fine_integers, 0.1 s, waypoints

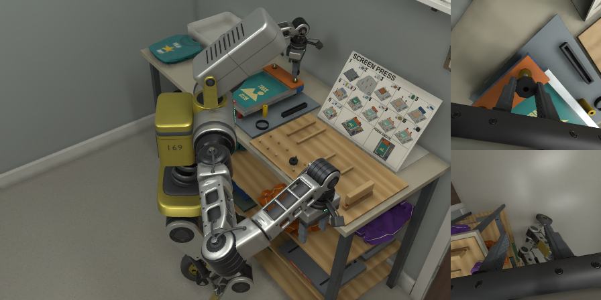R 298 -389 1056, 0 0 -100, -83 -56 0, 60. L 404 573 927, 0 0 -100, -38 -92 0, 31. Base. Camera 52 -1179 2051, 2 75 -66, 100 -3 -1
29839,-38882,105573,27692,-14783,-47,5978,40410,57333,92745,30811,-6088,53,3084,0,0,0

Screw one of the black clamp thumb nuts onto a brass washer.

29835,-38883,105577,27711,-14732,-55,5978,40461,57486,91296,30779,-6358,43,2353,-1,-2,2
